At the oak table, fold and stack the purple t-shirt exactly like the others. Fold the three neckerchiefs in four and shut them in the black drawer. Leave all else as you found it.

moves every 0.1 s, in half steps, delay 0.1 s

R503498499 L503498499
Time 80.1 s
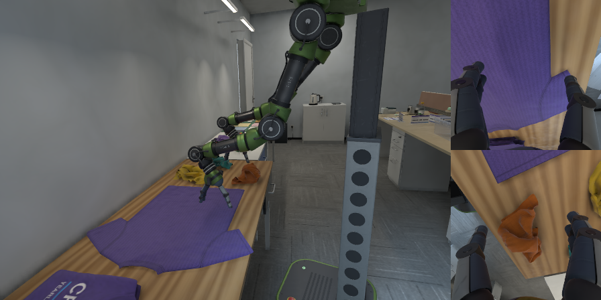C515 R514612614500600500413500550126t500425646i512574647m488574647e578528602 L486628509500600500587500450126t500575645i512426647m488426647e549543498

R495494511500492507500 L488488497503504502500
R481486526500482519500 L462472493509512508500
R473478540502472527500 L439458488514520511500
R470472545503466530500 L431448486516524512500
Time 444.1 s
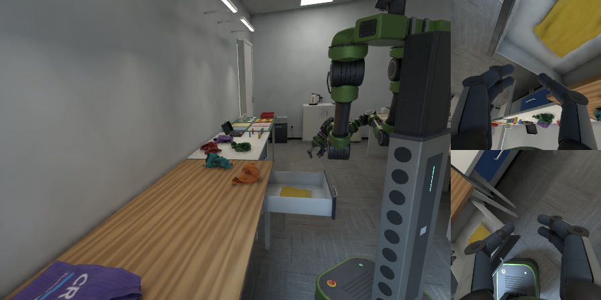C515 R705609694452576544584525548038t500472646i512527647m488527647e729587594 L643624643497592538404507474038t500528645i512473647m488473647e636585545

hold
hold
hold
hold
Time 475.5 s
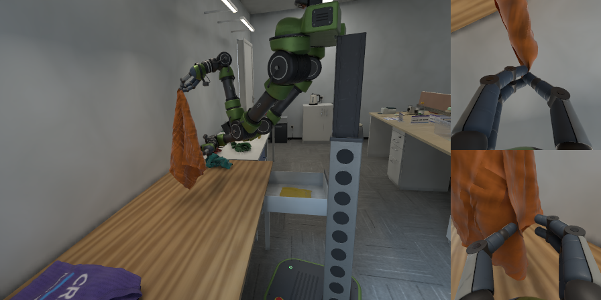C515 R452592585429507430430501572029t500476645i512522647m488522647e558561610 L451502569422559522453468418000t500503645i512494646m488495646e524554545

hold
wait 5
R504498498t500504501i500495500m500495500
R505498496
R506498494t500505500i500494500m500494500
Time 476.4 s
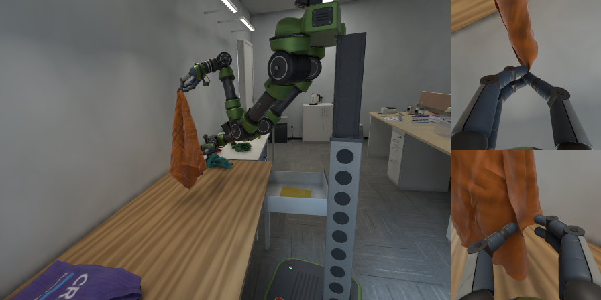C515 R453592585429507430430501572023t500479646i512519647m488519647e558561610 L451502569422559522453468418000t500503645i512494646m488495646e524554545

R506496494t500506500i500494500m500494500
R506496494t500506500i500495500m500494500
R506498494t500506500i500494500m500494500
R507498493t500506500i500494500m500494500
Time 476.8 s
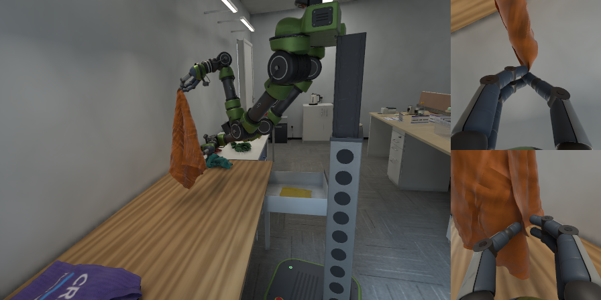C515 R453592584429507430430501572010t500486646i512513647m488512647e559562609 L451502569422559522453468418000t500503645i512494646m488495646e524554545

Rt500506500i500494500m500494500
R506498494t500506500i500494500m500494500
Rt500506500i500494500m500494500
R504498498t500506500i500494500m500494500
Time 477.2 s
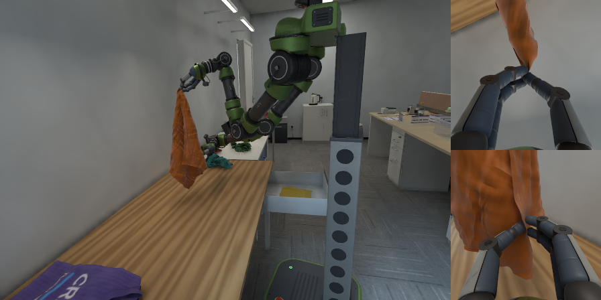C515 R454592584429507430430501572000t500493646i512506647m488506647e560563609 L451502569422559522453468418000t500503645i512494646m488495646e524554545

R503498499t500506499i500494499m500494499
Rt500511495i500491496m500490496
Rt500520489i500484492m500483492
Rt500526484i500479488m500478488
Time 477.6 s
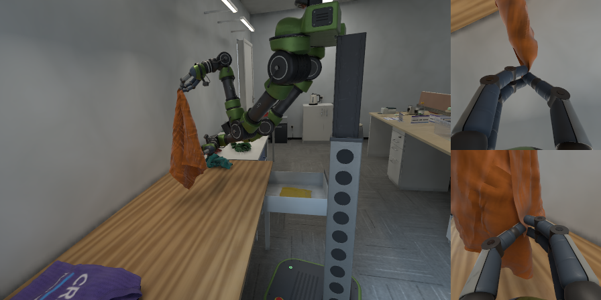C515 R454592584429507430430501572000t500494646i512505648m488504648e560563609 L451502569422559522453468418000t500503645i512494646m488495646e524554545

Ri500479489
hold
hold
hold
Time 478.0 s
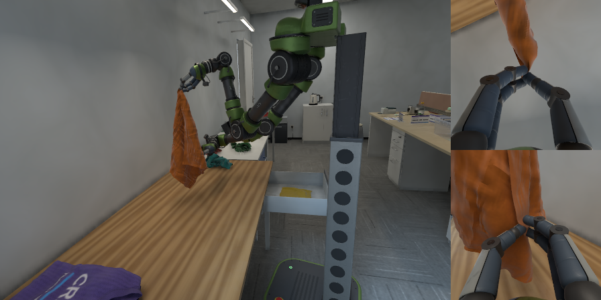C515 R454592584429507430430501572000t500495646i512504647m488503647e560563609 L451502569422559522453468418000t500503645i512494646m488495646e524554545

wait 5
R516490512500508496500 L493500496501504498500
R530480528502516489500 L484502495500506496500
R541472540504522486500 L478506493501510494500
R546468543503524483500 L476508492503510495500
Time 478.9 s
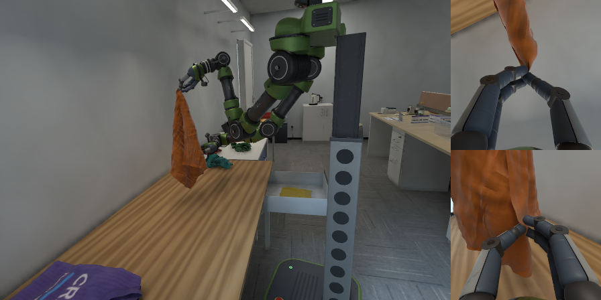C515 R457590588424512436436503576000t500495646i512504647m488503647e568568608 L449502569424561524450469419000t500503645i512494646m488495646e521553544

R549466542503522483500 L475510491504510493500
R548464544503522483500 L470512491504510493500
R548460544503522483500 L468516492504512493500
R550458545503524483500 L466518491503512495500
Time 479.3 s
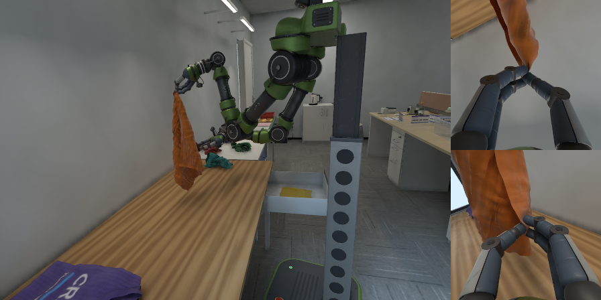C515 R465584596418521447447507584000t500495646i512504647m488503647e581575605 L444505568429563530444473422000t500503645i512494646m488496646e517553541

R550454545503524483500 L467522489503512495500
R550452545503524483500 L467524489504510493500
R550448545503522483500 L469528490504510493500
R550446545503522483500 L468532492504510493500
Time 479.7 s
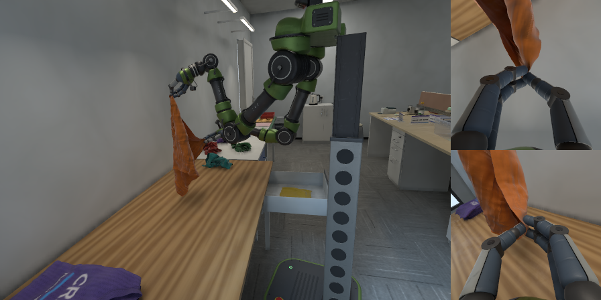C515 R473577604414531459460510591000t500495646i512504647m488502647e589578604 L438509566433565536438477425000t500503645i512494646m488496646e514554536

R549442542503522483500 L469536493503512495500
R547440541503522483500 L469538493503512495500
R546438540503522483500 L473538495503510495500
R542436538505522484500 L473540498503510492500
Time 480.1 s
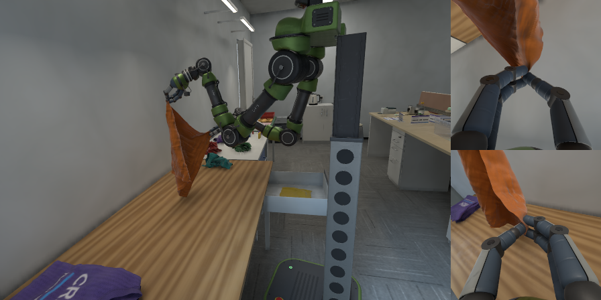C515 R481567612413541471474512596000t500495646i512504647m488502647e593579603 L432516566438567541432481429000t500503645i512494646m488496646e513557530

R540434534505524484500 L476542501503510492500
R538434533503524483500 L477542502504512493500
R535434531503524483500 L481544504504512493500
R533434530503522483500 L485544505504510493500
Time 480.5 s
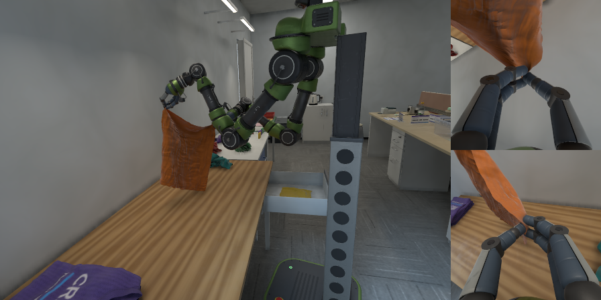C515 R487557618415550484488511599000t500495646i512504647m488502646e593579605 L428523566444569546427485433000t500503645i512494646m488496646e513559526

R530434528503522483500 L488542509503510495500
R526436526503522483500 L489540510503510495500
R525438525503524483500m500482490 L491538511503510495500
R523440524504524482500 L493538512504510493500
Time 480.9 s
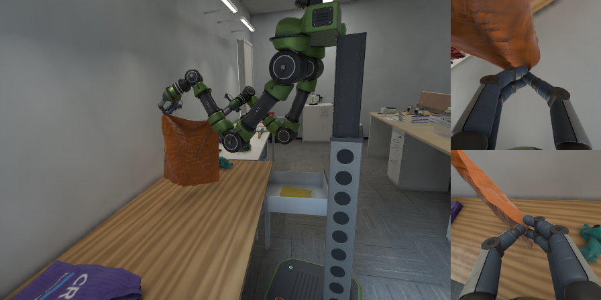C515 R492546624419559496503510600000t500495646i512504647m488501646e588577609 L426531568449570550423489437000t500503645i512494646m488496646e514561523

R521442523504524482500 L495536516504512493500
R519446519505522484500 L496532514504510493500
R511462512 L499520509502508497500
R507480504501508494500 L501510503501504498500
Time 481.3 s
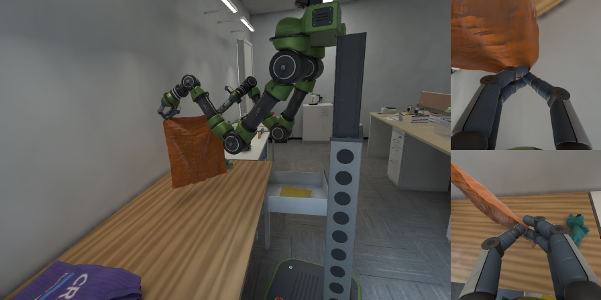C515 R495537627425566508516506599000t500495646i512504647m488501646e580573613 L425536571455571555419493442000t500503645i512494646m488496646e514562521

hold
L503498499
R503498499
hold
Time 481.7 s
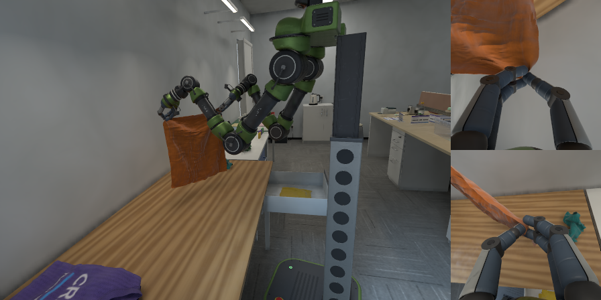C515 R495537628426567509517506598000t500495646i512504647m488501646e579572614 L425537571456571555418494443000t500503645i512494646m488496646e514562521

hold
hold
L504498500
hold
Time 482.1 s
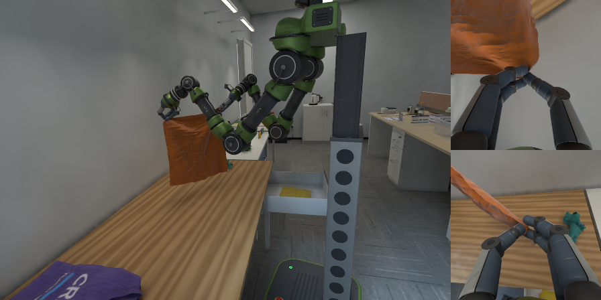C515 R495537628426567509517506598000t500495646i512504647m488501646e579572614 L425537571456571555418494443000t500503645i512494646m488496646e514562521

hold
hold
hold
hold
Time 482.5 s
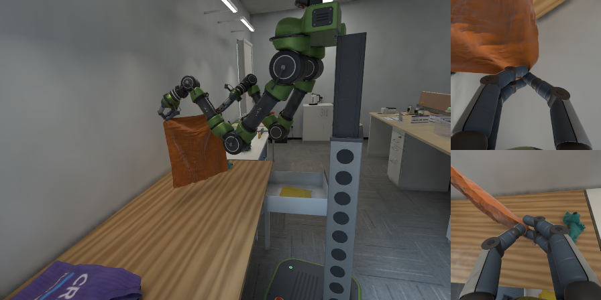C515 R495537628426567509517506598000t500495646i512504647m488501646e579572614 L425537572456571555418494443000t500503645i512494646m488496646e515562521

hold
hold
hold
hold
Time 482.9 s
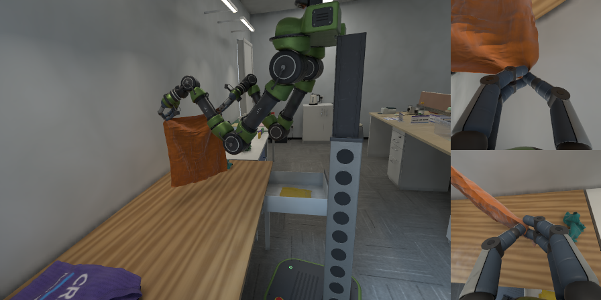C515 R495537628426567509517506598000t500495646i512504647m488501646e579572614 L425537572456571555418494443000t500503645i512494646m488496646e515562521

hold
hold
hold
hold
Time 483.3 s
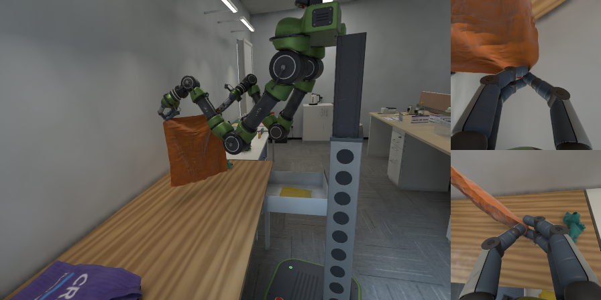C515 R495537628426567509517506598000t500495646i512504647m488501646e579572614 L425537572456571555418494443000t500503645i512494646m488496646e515562521

hold
hold
hold
hold
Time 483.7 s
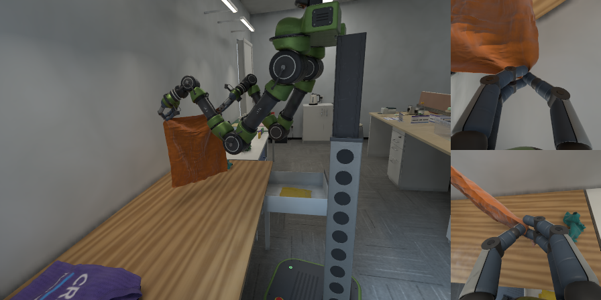C515 R495537628426567509517506598000t500495646i512504647m488501646e579572614 L425537572456571555418494443000t500503645i512494646m488496646e515562521

R504520498 L502520497
R505542496 L503542495
R505560496500498500500 L504560493
R507564493 L505562492
R514560485 L512560484
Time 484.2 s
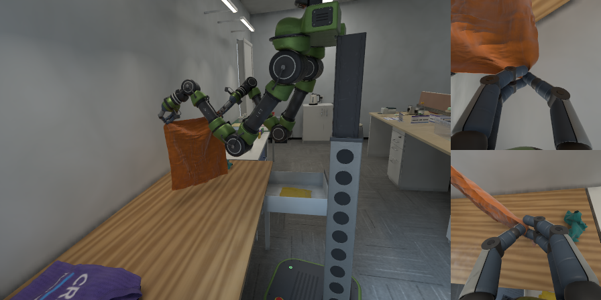C515 R496544627426567508517506598000t500495646i512504647m488501646e585576610 L425544571456571555418494443000t500503645i512494646m488496646e519566519

R520556475 L520554475
R527550467 L527550467
R529548464 L531548465
R533550462499500497500 L533552462498500499500
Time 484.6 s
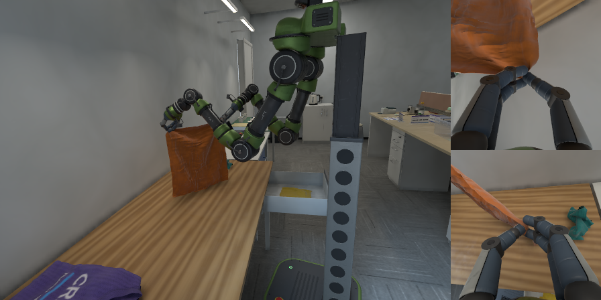C515 R499554624426567508516506598000t500495646i512504647m488501646e595579603 L428553567456571555418494443000t500503645i512494646m488496646e526571513

R535554458500498496500 L535552458496500495500
R536556457499498494500 L535556456494500494500
R537558455500498493500 L536556454493500493500
R538556453500496493500 L537558455492500495500
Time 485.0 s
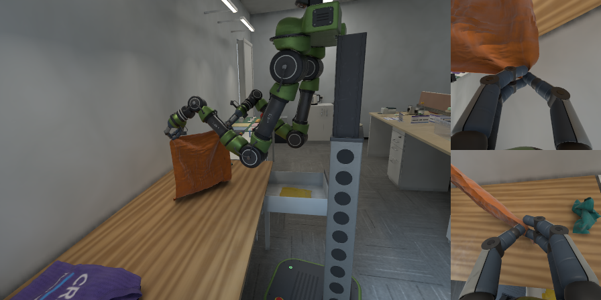C515 R504563617428569508516506599000t500495646i512504647m488501646e606582596 L434563560457573553418494443000t500503645i512495646m488496646e534576508

R538556453500496493500 L537556455492500495500
R537556455500496493500 L537556455492500495500
R537558455500498493500 L537556455494500494500
R536558457500498493500 L537556455494500494500
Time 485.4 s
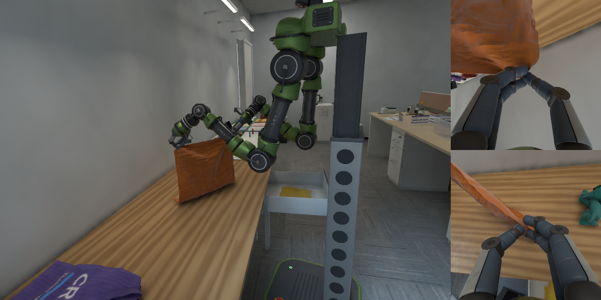C515 R510573609430572506514505599000t500495646i512504647m488501646e617582589 L440573552460577550418494443000t500503645i512495646m488496646e543579502

R537558455501498494500 L537558455493500493500
R537556455501496494500 L537556455492500495500
R537556455500496493500 L536556457492500495500
R537556455500496493500 L536558457492500495500
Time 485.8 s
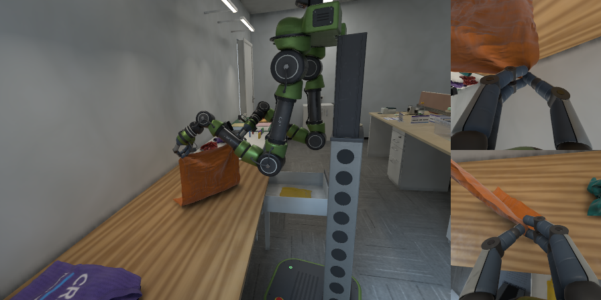C515 R516583601433574505513504599000t500495646i512504647m488501646e628581585 L446583545462580547418495443000t500503645i512495646m488496646e552581498

R537558455500498493500 L537558455493500493500
R537558455500498493500 L537558455494500494500
R539558456500498493500 L539556456494500494500
R539556456500496493500 L536556457493500496500
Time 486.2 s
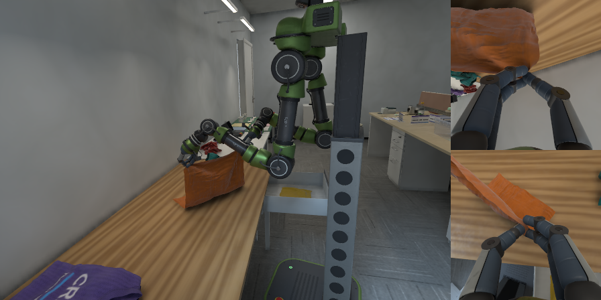C515 R522593593436577504511504599000t500495646i512504647m488501646e639579583 L452593537465583543418495443000t500503645i512495646m488496646e561582493

R537556455500496493500 L536556457492500495500
R537558455503496492500 L536556457492500495500
R537558455503498492500 L537558455493500493500
R537558455500498493500 L537558455493500493500
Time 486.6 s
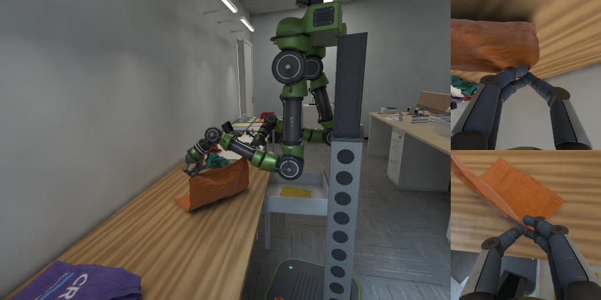C515 R529603586440580504509503600000t500495646i512504647m488501646e648576584 L458603529468586540418495444000t500503645i512495646m488496646e569582490

R535554458500498493500 L535554458493500496500
R525538471 L526538469495500497500
hold
hold
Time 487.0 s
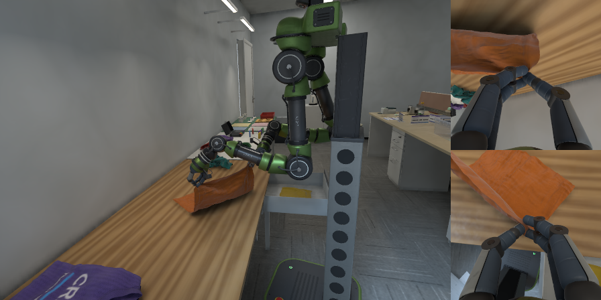C515 R534611579443582503509502600000t500495646i512504647m488501646e653574587 L464611523471588537417496444000t500503645i512495646m488496646e575582489

hold
hold
hold
R503498499
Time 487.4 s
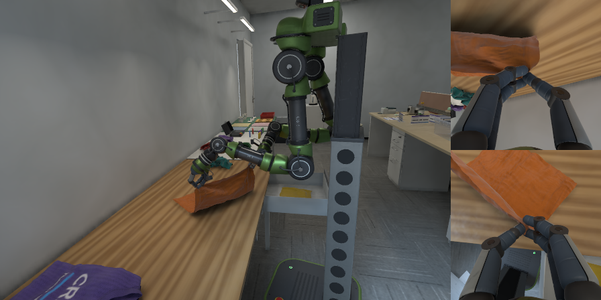C515 R534612579443582503509502600000t500495646i512504647m488501646e653574587 L464612523471588536417496444000t500503645i512495646m488496646e575582489

hold
hold
hold
hold
R486494519499498497500 L487492520497500498500
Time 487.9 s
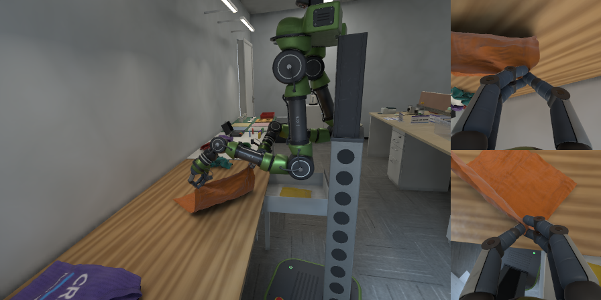C515 R534612579443582503508502600000t500495646i512504647m488501646e653574587 L464612523471588536417496444000t500503645i512495646m488496646e575582489

R469488539501496494500 L472486541494498494500
R455484557501496491500 L459484559493498493500
R452486562500496488500 L454486563491498492500
R451488564500494488500 L455490561491498492500
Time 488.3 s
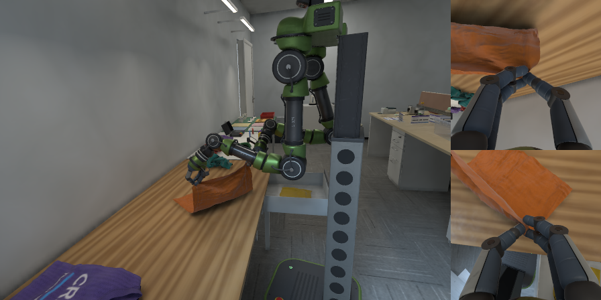C515 R528610587446584502506502600000t500495646i512504647m488501646e642578584 L458610531474591533418496443000t500503645i512495646m488496646e564582492

R452492562502494489500 L455492561491498492500
R455498561502494489500 L458498561491496492500
R456504560502496489500 L459504559491496492500
R456512560502496489500 L459512559491496492500
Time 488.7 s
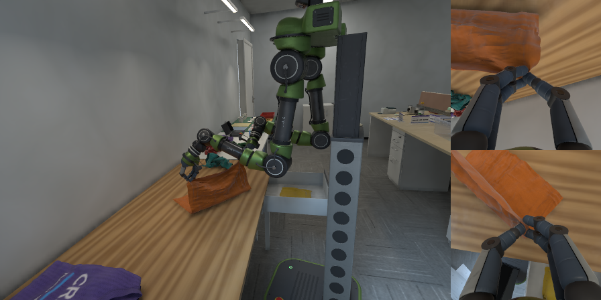C515 R520609598452587501503501600000t500495646i512504647m488501646e626581586 L450610541478594527419497442000t500503645i512495646m488496646e551581499

R457520558502496489500 L459520559493498493500
R457528558502496489500 L460528557493498493500
R460534557502496489500 L462534554493498493500
R462540554501494491500 L464538551491498492500
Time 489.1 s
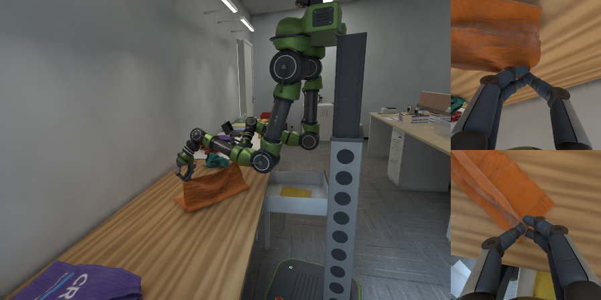C515 R512614608457590500500500600000t500495646i512504647m488501646e613582591 L443614551482596522420498441000t500503645i512495646m488496646e541578506

R464544551501494491500 L465544549491498492500
R464548546501494491500 L467548545491498492500
R466552543502496489500 L468552544491498492500
R470556540502496489500 L471556539491498492500
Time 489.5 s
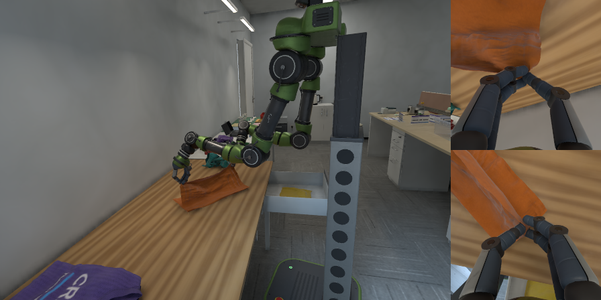C515 R506622616462593499497500600000t500495646i512504647m488501646e603582596 L437623559487598516420499440000t500503645i512495646m488495646e531573514

R471558539502496489500 L472558537493496493500
R475560536502496489500 L476560535493496493500
R474562534501496491500 L477560533493498493500
R478564531501494491500 L478562528491498492500
